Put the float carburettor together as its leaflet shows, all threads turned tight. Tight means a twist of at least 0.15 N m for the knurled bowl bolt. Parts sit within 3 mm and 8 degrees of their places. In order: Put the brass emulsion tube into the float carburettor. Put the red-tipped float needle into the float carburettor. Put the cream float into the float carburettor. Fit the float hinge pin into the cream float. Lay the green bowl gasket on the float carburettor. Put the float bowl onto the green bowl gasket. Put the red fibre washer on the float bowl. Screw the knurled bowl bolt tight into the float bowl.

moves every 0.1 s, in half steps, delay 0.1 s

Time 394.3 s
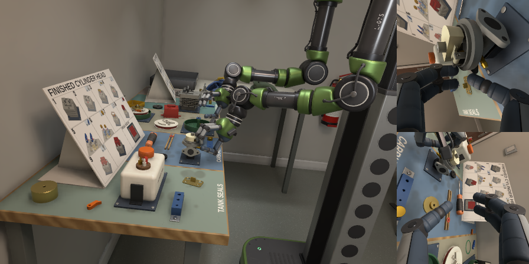C521 R514572514438532429460409494033t500475646i512525646m488525646e627528547 L509590461424543452538590521011t500515630i512486631m488487630e614528438

R502498505
L497496525
hold
L498496523i500511492
hold
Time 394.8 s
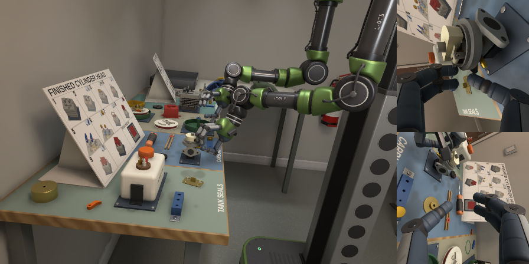C521 R514571514438532429460409494033t500475646i512525646m488525646e627528547 L509590461424543452538590522012t500515630i512485632m488487630e613528438

Li500512491
hold
R500500504 Li500513490
hold
L497494525
Li500514489
L496494528
hold
L497496531
Li500515488
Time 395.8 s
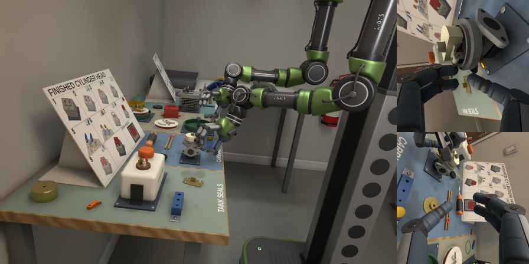C521 R514571514438532429460409494033t500475646i512525646m488525646e627528547 L509590462424544451538590522012t500515630i512485632m488487630e613528438

hold
L495494530498506499500i500516487
hold
Li500517486
hold
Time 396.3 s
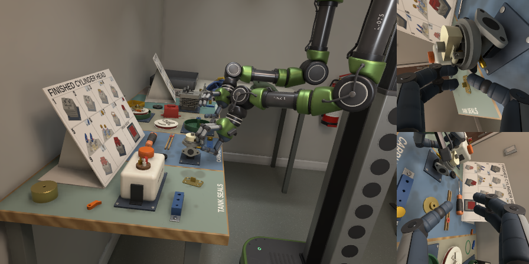C521 R514571514438532429460409494033t500475646i512525646m488525646e627528547 L509590462425544451538590522012t500515630i512484632m488487630e613528438

Li500517485
Li500518485
L496494528
L495494526i500518484
L494494521
L494494517i500519483
L495494513
L496496511
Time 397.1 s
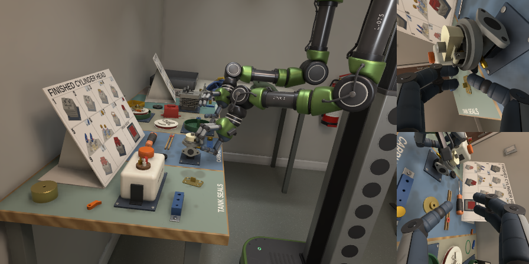C521 R514571514438532429460409494033t500475646i512525646m488525646e627528547 L509590461424544451538590522011t500515630i512485631m488487630e613528438

L498496510
L499498508
L501498509
L501498509i500514487
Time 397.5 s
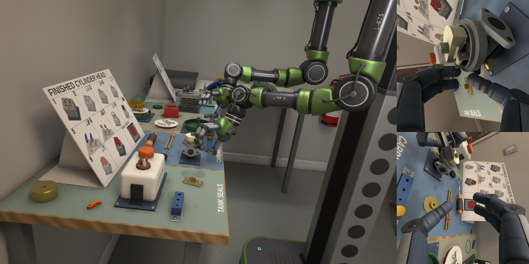C521 R514572515438532429459409494033t500475646i512525646m488525646e627528547 L508589461424544452538590521010t500515630i512489629m488487630e613528438

Li500514488
Li500513489
Li500512490
Li500511491
Li500511492
Li500510493
L505500508i500510494
L504500506i500509494
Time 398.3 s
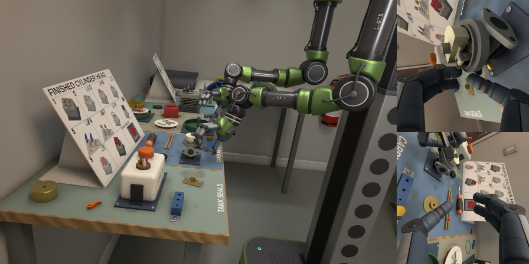C521 R514571515438532429460409494033t500475646i512525646m488525646e627528547 L508589461424543452538590521009t500515630i512490628m488487630e614528438

L506496502i500509494
L506492496i500508495
L508482490i500505497
L508472484i500497503
L508466484i500491506
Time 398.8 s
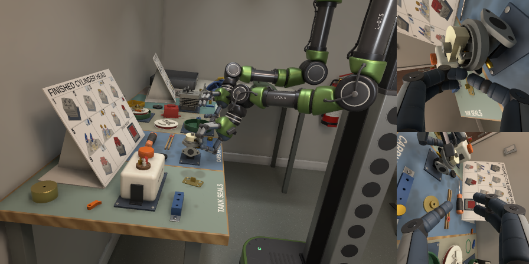C521 R514572515438532429459409494033t500475646i512525646m488525646e627528547 L508588461423543453539590520005t500515630i512498623m488487630e615528437

L508466486i500490506
L505472491
Li500496502
hold
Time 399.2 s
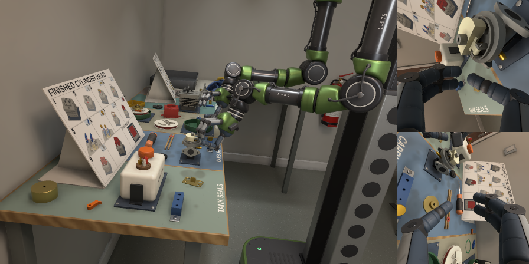C521 R514571515438532429460409494033t500475646i512525646m488525646e627528547 L509583458423544453539590520010t500515630i512489630m488487630e617528436

hold
hold
hold
Rt500495502i500505502m500504502
Rt500480504i500519504m500519504
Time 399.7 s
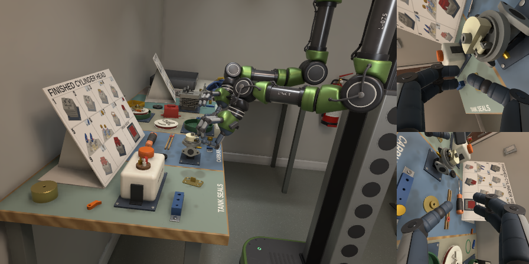C521 R513572515438532429459409494033t500475646i512525646m488525646e627528547 L509582458423543453539590520011t500515630i512487630m488487630e617528435

Rt500467503i500531503m500536503
Rt500461499i500541499m500540499
Rt500471497i500530497m500530497
Rt500481496i500520496m500517496
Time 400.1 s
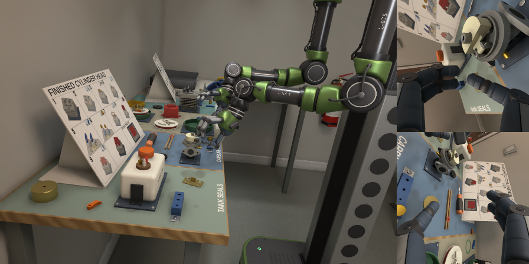C521 R513572515438532429459409494095t500444650i512554651m488557651e627528547 L509582458423543453539590520011t500515630i512487630m488487630e617528435

hold
hold
R496492505497502492500t500501499i500499499m500499499 L503480497
R491484512494506483500t500505502i500496502m500496502 L505460491499502497500
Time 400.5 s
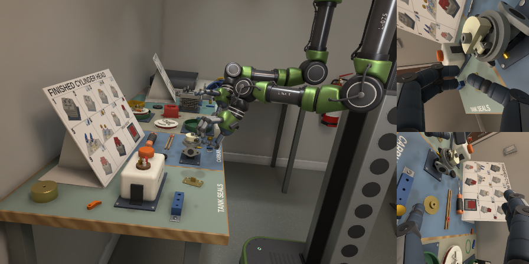C521 R513572515438532429459409494126t500426646i512573647m488573647e627528547 L509582458423543453539590520011t500515630i512487630m488487630e617528435

R481476521487514465500t500503500i500497500m500497500 L510432474492508486500
R472470528483522449500t500506502i500495501m500495501 L517416455485516473500
R466472534478530434500t500518504i500486503m500486503 L525416428473528453500
R462476537475536424500t500502499i500498499m500497499 L533426408463540439500
